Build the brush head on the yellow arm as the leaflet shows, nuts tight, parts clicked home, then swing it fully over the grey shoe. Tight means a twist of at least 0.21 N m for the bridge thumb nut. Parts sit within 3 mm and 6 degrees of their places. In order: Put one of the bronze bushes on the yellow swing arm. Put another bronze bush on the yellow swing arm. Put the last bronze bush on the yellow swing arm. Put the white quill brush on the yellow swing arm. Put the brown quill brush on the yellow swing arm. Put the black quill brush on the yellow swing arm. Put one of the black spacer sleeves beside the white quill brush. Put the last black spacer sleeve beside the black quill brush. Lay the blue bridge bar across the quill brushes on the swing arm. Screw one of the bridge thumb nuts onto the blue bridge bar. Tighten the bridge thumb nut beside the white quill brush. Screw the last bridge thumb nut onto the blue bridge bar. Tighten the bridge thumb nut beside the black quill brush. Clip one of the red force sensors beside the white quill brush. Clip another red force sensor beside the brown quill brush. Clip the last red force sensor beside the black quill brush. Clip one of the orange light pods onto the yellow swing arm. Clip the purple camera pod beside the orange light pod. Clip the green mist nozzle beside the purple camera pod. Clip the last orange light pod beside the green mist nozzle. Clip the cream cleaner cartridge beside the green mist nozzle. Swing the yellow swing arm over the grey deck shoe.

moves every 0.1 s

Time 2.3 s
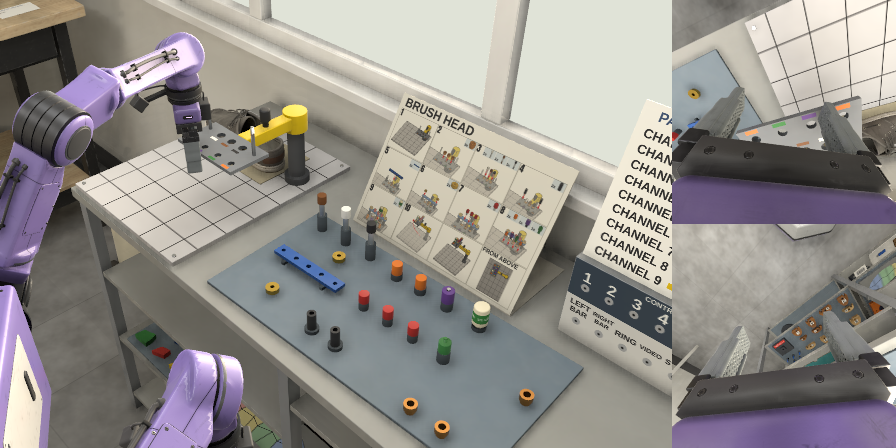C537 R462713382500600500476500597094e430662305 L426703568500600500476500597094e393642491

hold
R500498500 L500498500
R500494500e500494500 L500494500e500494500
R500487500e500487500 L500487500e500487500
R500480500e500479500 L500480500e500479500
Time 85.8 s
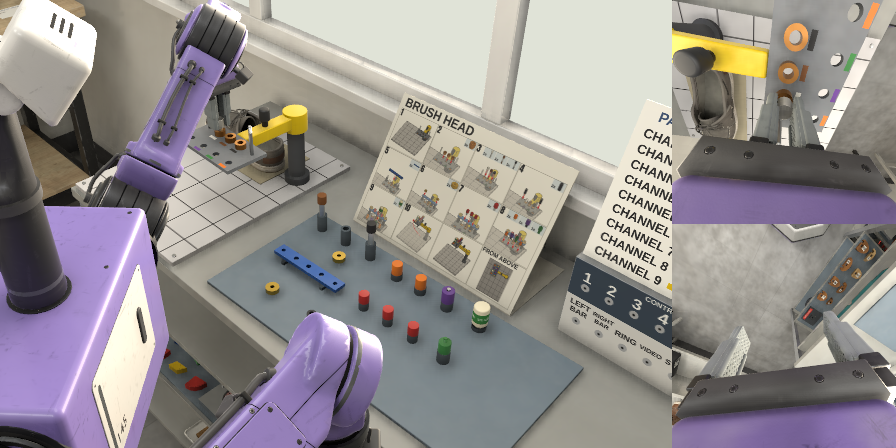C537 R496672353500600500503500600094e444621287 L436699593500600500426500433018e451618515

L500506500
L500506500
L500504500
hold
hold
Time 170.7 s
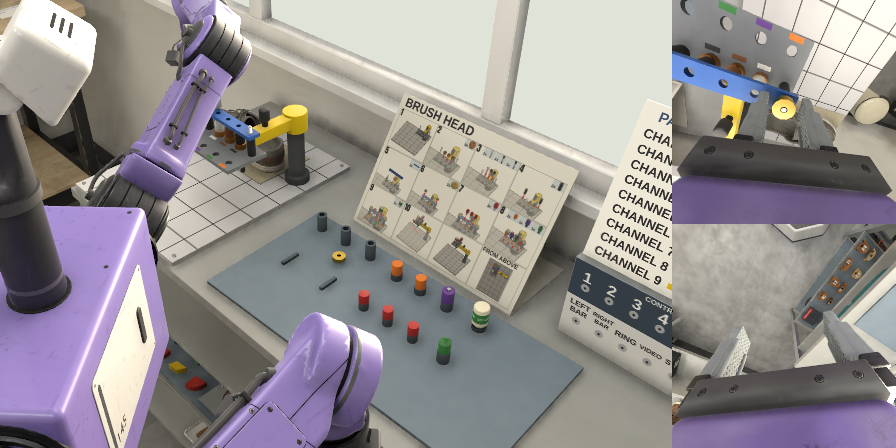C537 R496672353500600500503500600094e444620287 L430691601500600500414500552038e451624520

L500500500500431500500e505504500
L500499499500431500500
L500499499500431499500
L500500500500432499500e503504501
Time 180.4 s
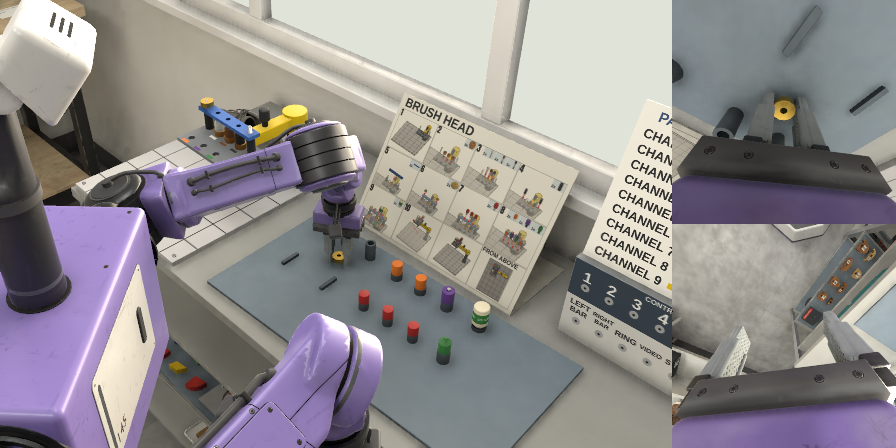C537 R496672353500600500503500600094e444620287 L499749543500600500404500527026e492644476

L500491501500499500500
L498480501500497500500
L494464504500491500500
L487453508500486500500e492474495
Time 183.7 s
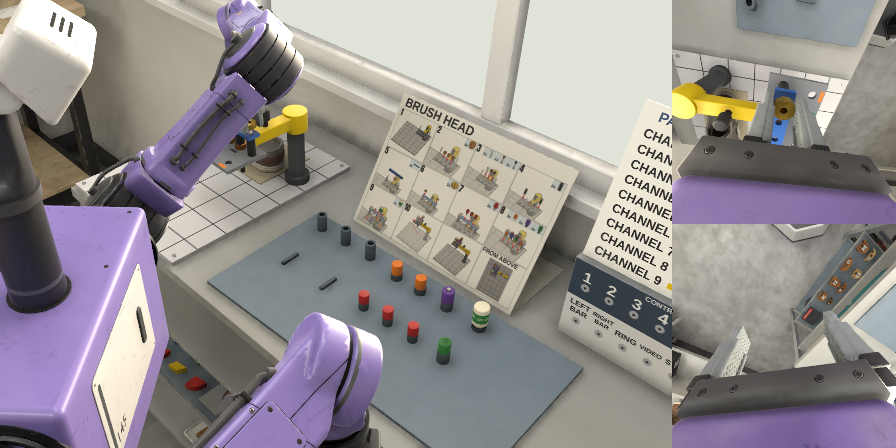C537 R496672353500600500503500600094e444620287 L455689573500600500427500431026e472616493

L500506500
L500505500
hold
hold
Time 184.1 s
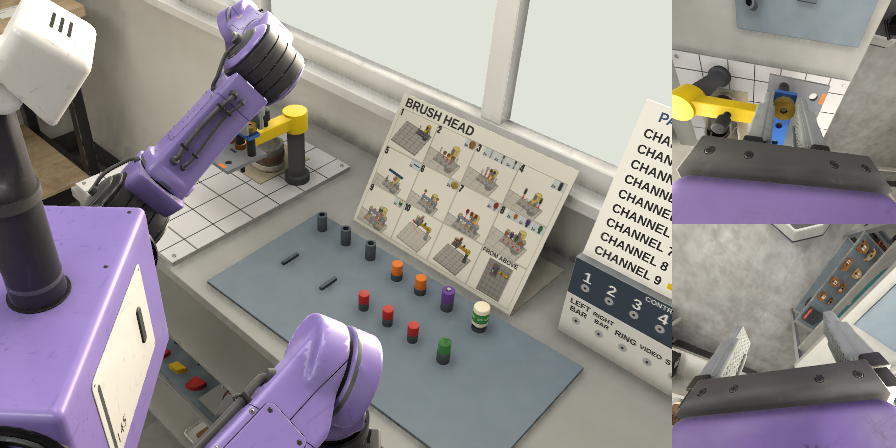C537 R496672353500600500503500600094e444620287 L455690573500600500427500431026e472617493

hold
L499502500500524500500e499499501
L499502500500547500500
L499502500500564500500e494495501
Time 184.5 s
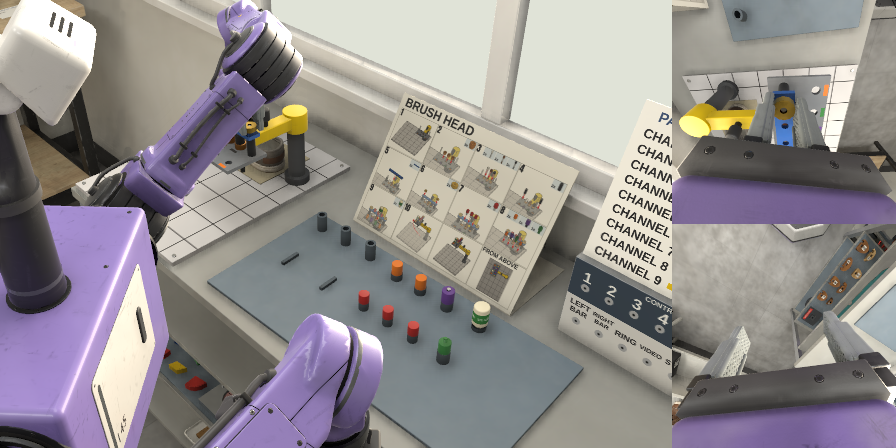C537 R496672353500600500503500600094e444620287 L455690573500600500409500459026e472616493

L499502500500569500500
L499502500500570500500e492493501
L500502500500570500500
L500502500500570500500e491492502
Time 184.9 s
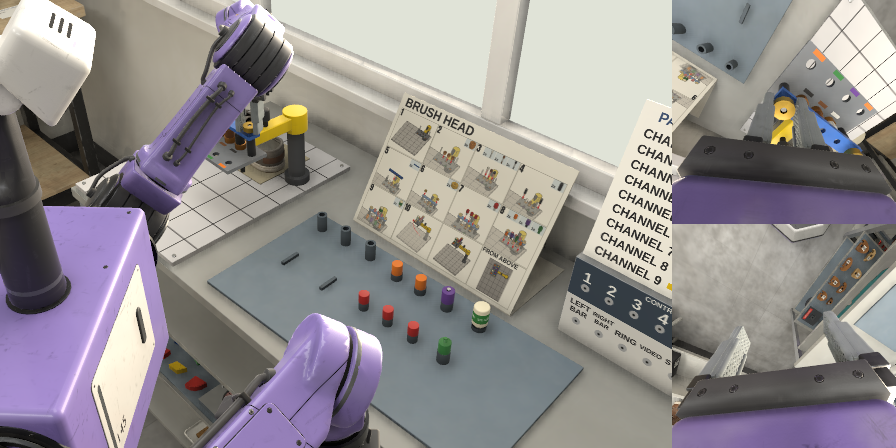C537 R496672353500600500503500600094e444620287 L455690573500600500409500541026e469613493

L500502500500570500500
L500502501500570500500e489492502
L500502501500570500500
L500502500500570500500
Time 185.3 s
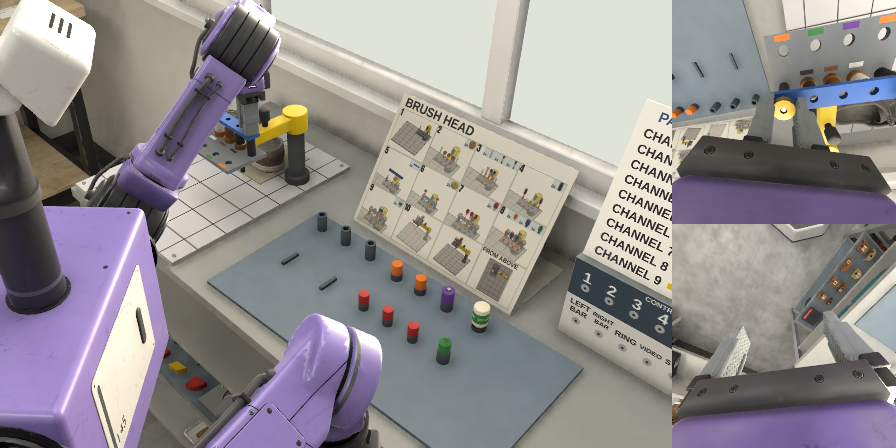C537 R496672353500600500503500600094e444621287 L455690573500600500470500596026e465610494

L501502500500571500500e485490502
L501502500500571500500
L501501500500570500500
L501501500501570500500e481489503
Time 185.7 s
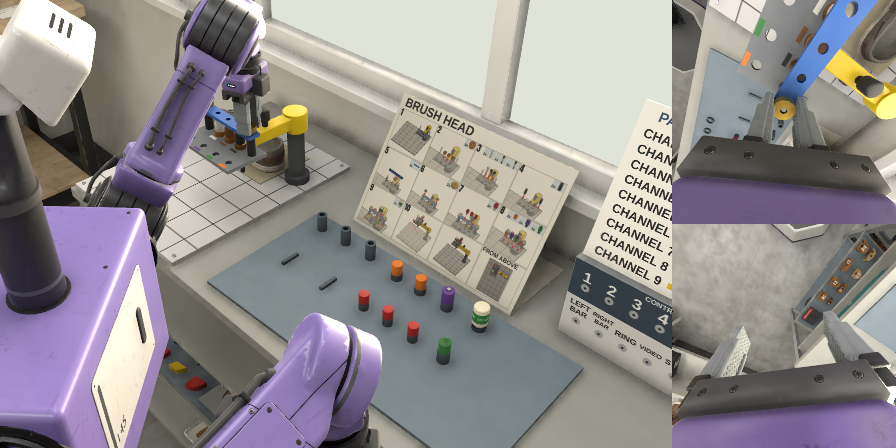C537 R496672353500600500503500600094e444621287 L455690574500600500552500585026e458606495

L501501500501570500500
L501501499500570500500
L501501499500566500500e477491505
L501501499500547500500
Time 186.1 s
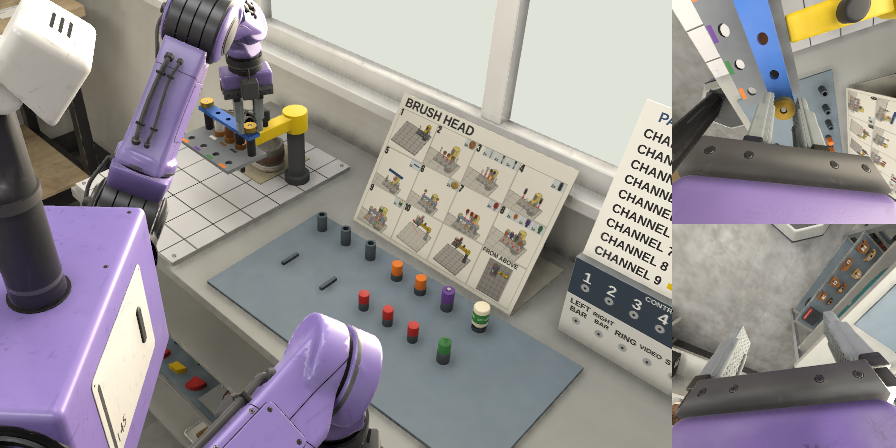C537 R496672353500600500503500600094e444620287 L455690574500600500598500520026e451603497

hold
L500501499500508500500
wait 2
L500500500
hold
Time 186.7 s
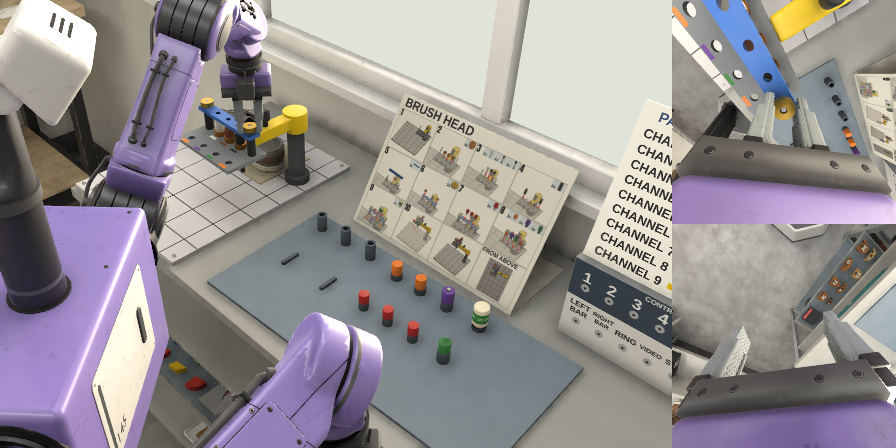C537 R496672353500600500503500600094e444620287 L455690574500600500600500508026e449602497

hold
hold
L500500500500500500512
hold
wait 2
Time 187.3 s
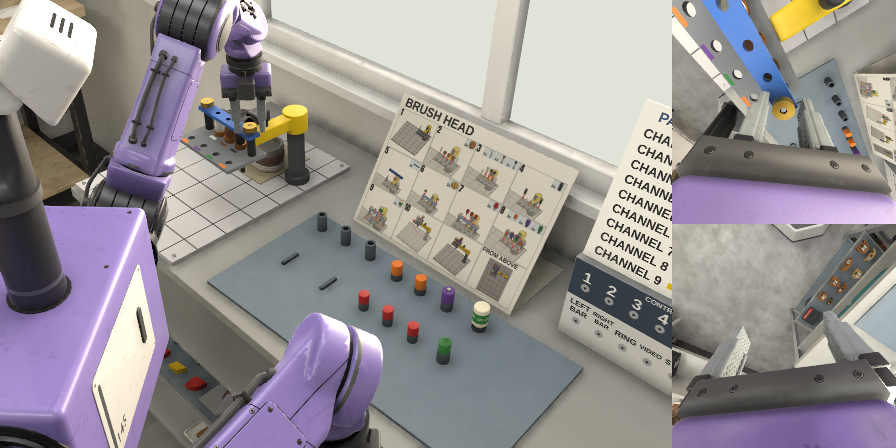C537 R496672353500600500503500600094e444620287 L455690574500600500600500508038e449602497

L500500500500498500500
L500500499500480500500
L500501499500457500500
L499501499500438500500e523509495
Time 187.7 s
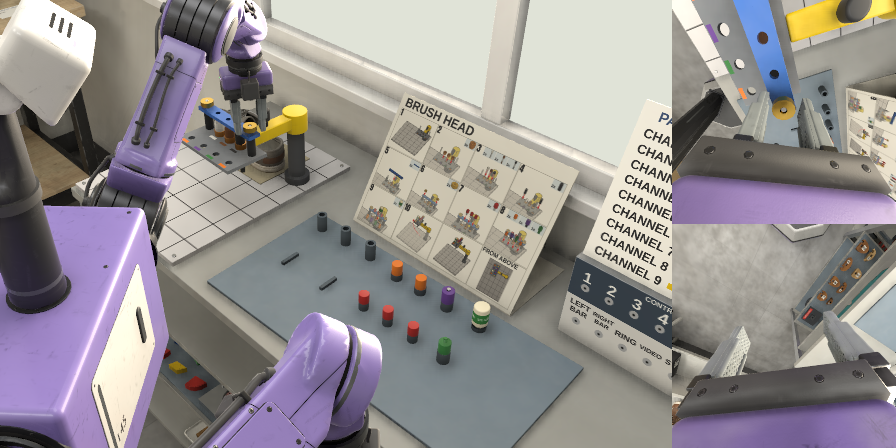C537 R496672353500600500503500600094e444620287 L455690574500600500593500538038e451603496

L500501499500430500500
L500500499500428500500e524512495
L500500499500428499500
L499499500500428499500e520512497
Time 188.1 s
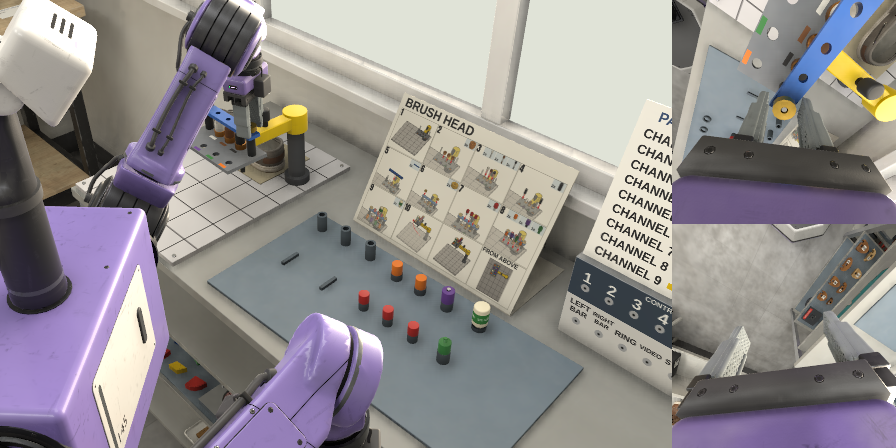C537 R496672353500600500503500600094e444621287 L455691573500600500530500595038e459606495

L499499500500428500500
L500500500499428500500
L501500499499428500500e516512499
L501500499500428500500
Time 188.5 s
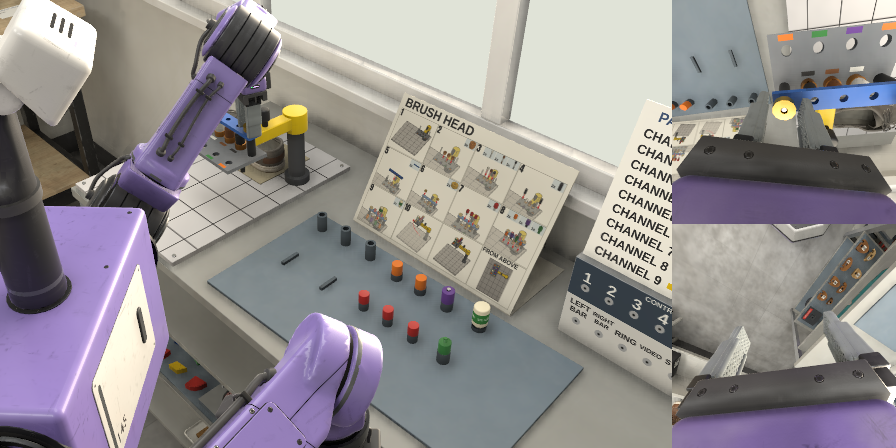C537 R496672353500600500503500600094e444621287 L455690573500600500445500584038e465610494

L500500500500428500500
L500500500500428500500e511510499
L500500500500427499500
L500500500500427499500e511510499
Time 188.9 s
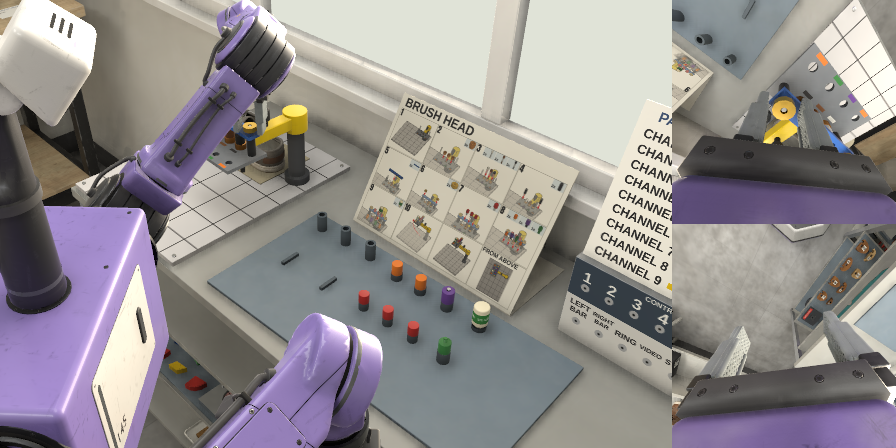C537 R496672353500600500503500600094e444621287 L455690573500600500401500510038e469614493

L500500500500427499500
L500500500499428500500e509509500
L501500500499428500500
L501500500500428500500e507508500
